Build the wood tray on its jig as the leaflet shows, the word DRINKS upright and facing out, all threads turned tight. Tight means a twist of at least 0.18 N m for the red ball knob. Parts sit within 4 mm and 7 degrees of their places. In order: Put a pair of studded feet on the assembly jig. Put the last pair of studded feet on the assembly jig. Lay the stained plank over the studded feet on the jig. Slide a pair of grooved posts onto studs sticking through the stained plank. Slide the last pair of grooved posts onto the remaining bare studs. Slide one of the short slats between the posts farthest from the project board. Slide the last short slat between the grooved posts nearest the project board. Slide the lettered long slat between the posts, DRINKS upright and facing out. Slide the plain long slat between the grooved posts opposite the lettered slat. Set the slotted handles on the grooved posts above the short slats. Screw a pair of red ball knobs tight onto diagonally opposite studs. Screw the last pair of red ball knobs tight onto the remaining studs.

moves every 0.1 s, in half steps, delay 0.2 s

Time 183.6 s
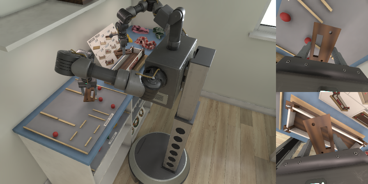C542 R474689573501600499470501596069e525600601 L424715476500600500401500490069e424616422

R550514597500530498500 L527488540500538500500
R550514599500530500500 L529486541502540500500
R550512599500530500500e566518530 L529486541502540500500
R552512597502530500500e560516523 L529486539500540500500
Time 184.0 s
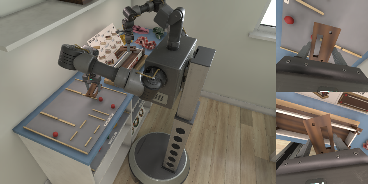C542 R485692596501600499494501600069e539605611 L430712485500600500402500521069e426614430

R550512597502530500500e556518521 L527488538500538500500
R550514597502530500500e553520519 L527488538500538500500
R548514597502530500500 L527486538500538500500
R546516590502528500500 L527486538500540500500
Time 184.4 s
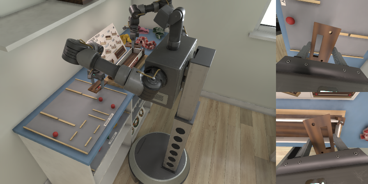C542 R495695617501600499516501599069e552609617 L436710494500600500412500548069e429611438

R534524565500524498500 L529488539500540500500e524482542
R521530538500518498500 L529488539500540500500
R507520515502510500500 L527488538502538500500
L527488538502538500500
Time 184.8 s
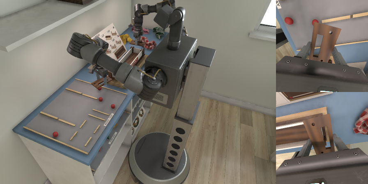C542 R503699632501600499533501594069e560614620 L441707501500600500427500569069e433608447

L527486538500540500500
R500498498 L527486538500540500500
L529486539500540500500
L527488538500538500500
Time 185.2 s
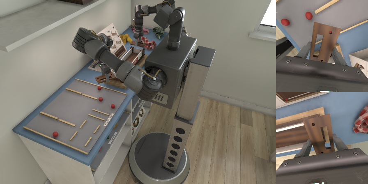C542 R504701634501600500537500593069e560615620 L447705509500600500450500586069e438605455

L527488538500538500500
L527488538502538500500
L529486539502538500500e535484535
L527486540502540500500
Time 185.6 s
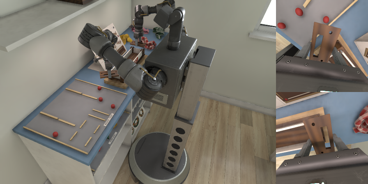C542 R504701634501600500537500593069e560615620 L452702517500600500476500597069e444603463

L529486539500540500500
L527488538500538500500
L523494534500538500500
L522500528500538500500
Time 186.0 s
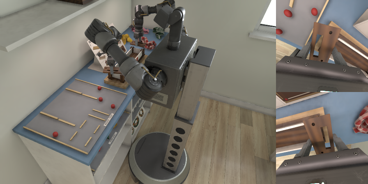C542 R504701634501600500537500593069e560615620 L458699526500600500505500600069e451600470

L514508519502534500500
L507516511502526500500
L502514502500514500500
L500506500
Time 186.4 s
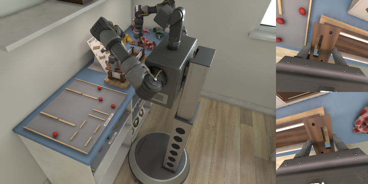C542 R504701634501600500537500593069e560615620 L463699532500600500531500595069e457600475

hold
hold
hold
hold
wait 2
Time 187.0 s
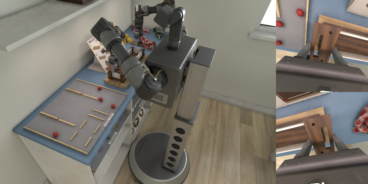C542 R504701634501600500537500593069e560615620 L463701533500600500537500593069e457601476

hold
R500510498 L500510498
R498520496 L498520496
R498524496 L498524496e488524501
R500520498500500502500 L498520498e488524501
R500516500 L500516498e492520503
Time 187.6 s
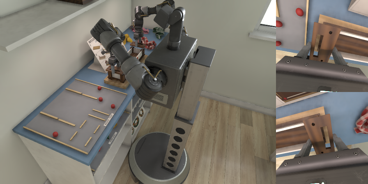C542 R504704634501600500537500593069e560616620 L463704532500600500537500593069e457603477

R500512500 L500514500
R500508500 L502508500
hold
hold
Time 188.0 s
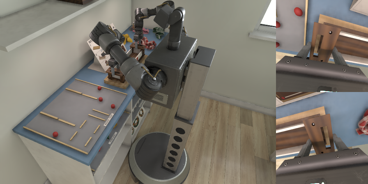C542 R504707634500600500537500593069e560618621 L462707532500600500537500593069e455607477

hold
R502498498
hold
R500502500 L500502500
R500506500 L500508500
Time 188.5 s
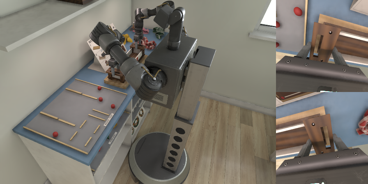C542 R504708634500600500537500593069e560619621 L463707532500600500537500593069e455607477

R500510500 L500512498
R500512500 L500512498
R500508500 L500508500
hold
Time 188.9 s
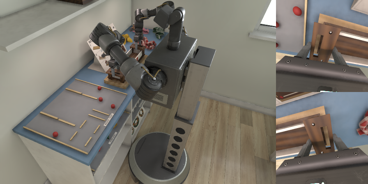C542 R504709634500600500537500593069e560619621 L463709532500600500537500593069e454608477

R500500498500500500515 L500500500500500500515
hold
hold
hold
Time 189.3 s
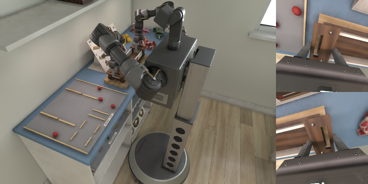C542 R504710634500600500537500593069e560620621 L463710532500600500537500593077e454609478

hold
hold
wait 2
R498476498 L498476496
R495454492500498500461 L495456490500498500461
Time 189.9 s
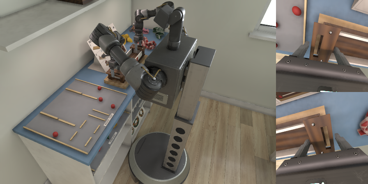C542 R504710634500600500537500593084e560620621 L463710532500600500537500593084e454609478

R479448464502490500500 L479452464500488500500
R462458434500482500500e471468487 L462464434500478500500
R447476413500478498500e453470484 L443482413500472500500
R440490404500476498500e443478483 L438500406500470500500
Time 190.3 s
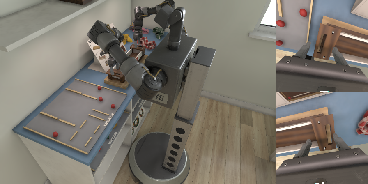C542 R501702629499600500533500594067e560616620 L460702528500600500532500595067e453604474

R442500405500474500500e439488483 L440510406500468500500
R444502407500474500500e436488478 L442510407500468500500
R446502407498474500500e430488474 L444508407498468500500
R444500405498474500500e428488470 L442508407498468500500
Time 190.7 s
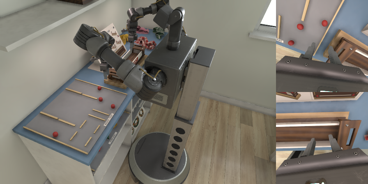C542 R491700612500600501518499598045e548612617 L449702511500600501513499599045e441601456

R442500403498474502500e427490465 L440508404500468500500
R444502405500474500500 L440510406500468500500
R442500405500474500500 L440508406500468500500e476504410
R444500405500474500500 L442508407500470500500e483504414
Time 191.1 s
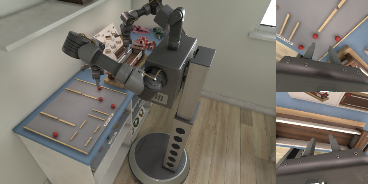C542 R478701590500600500497500600045e533609610 L435704489500600501487499599045e432602438

R442502405498474502500 L442506407500470500500e482518404
R442500405498474502500 L442508407498468500500e482530404
R444500405500474500500 L442508407498468500500e488530407
R444500405500474500500 L440508404500468500500e492536405
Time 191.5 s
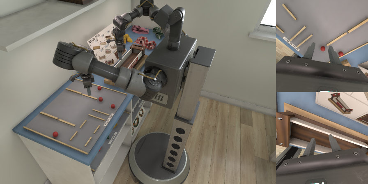C542 R466701570500600500478500598045e517608600 L423706469500600501465499594045e428604418

R444502405500474500500 L440508404500468500500e498534407
R444500405500474500500 L442508407500468500500e505524420
R444500405500474500500 L442510407498468500500e510514429
R444500407500474502500 L442508409498468502500
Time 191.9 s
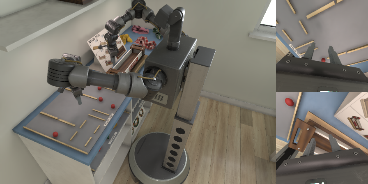C542 R454701550500600500460500592045e502607585 L411707449500600501444500583045e426611397

R444502407498474502500 L442508409500468502500
R444504405498474500500 L442508407500468500500
R446512407500472500500 L442508405500468500500
R449528413500470502500 L442510407498468502500
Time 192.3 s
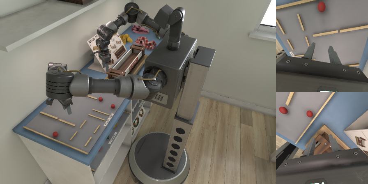C542 R443701530500600500443500582045e490609567 L399709430500600501426500568045e428615383

R460558434500468502500 L445520415498468502500
R474580458500470500500 L454534428500468500500
R487578483500476500500 L470544455500472500500
R496560496500484502500 L486546479498480502500
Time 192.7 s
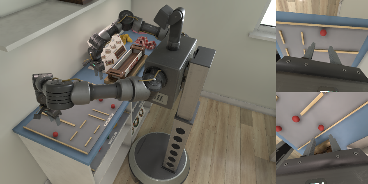C542 R433710514501600500427500568045e482615547 L387713411500600500413500549045e430619375

R500532502500492502500 L496528496498490502500
hold
hold
hold
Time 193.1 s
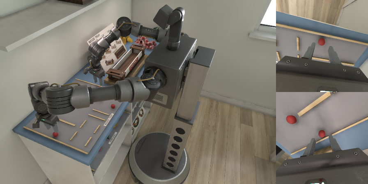C542 R432720513501600500420500560045e480623542 L384720406500600500407500538045e430625374

hold
R500500500
hold
hold
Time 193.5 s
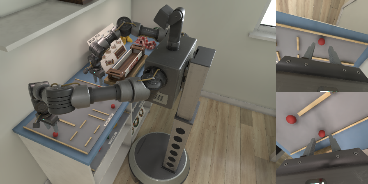C542 R432720513500600500420500560045e480623543 L384720406500600500407500538045e430625374

hold
R502518500 L502516500e498522496
R502536500 L504536500e496540496
R500548500 L504550500
R498548500e495542506 L500548500
R502542502e495542508 L500540500
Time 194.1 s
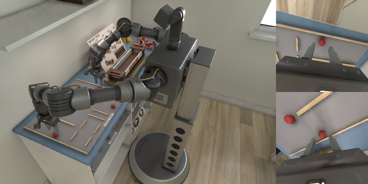C542 R432724513500600500420500560045e479626542 L385724407500600500407500538045e429629373

R502528502 L500526500
R500514500 L502514500
hold
L500500500
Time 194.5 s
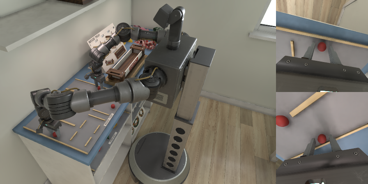C542 R432731513500600500420500560045e478633542 L385731407500600500407500538045e428634374

R500498500500500502460 L500498502500500500460
R500498502498500502460 L500498502500500500460
R502498502498500500460 L500498500500500500460
R502500500500500500463 L500498500500500500462
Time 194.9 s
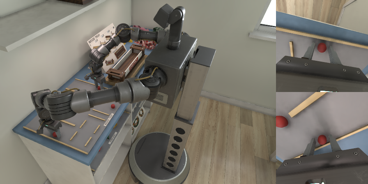C542 R432733512500600500420500560045e478634542 L385733407500600500407500538045e428634375

hold
hold
L502500500
hold
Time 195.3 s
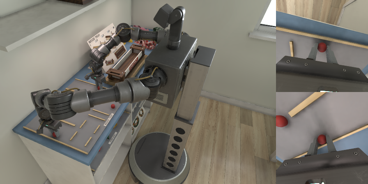C542 R432733513499600500420500560027e478634543 L385732407500600500407500538028e428634375

hold
L500500500
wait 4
R500476500 L505478507500498500500
R500450500 L513460517
R502418502 L534456545500494500500
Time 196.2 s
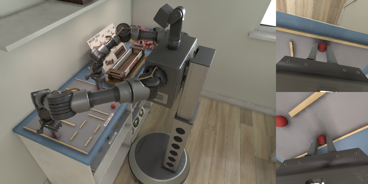C542 R432733513499600500420500560027e478634543 L385733407500600500407500538028e428634374

R504400504 L556466571500492500500
R510394519 L565472586500490500500
R519404540 L565474588500490498500e489484533
R530430565 L564474590500490498500e489480537
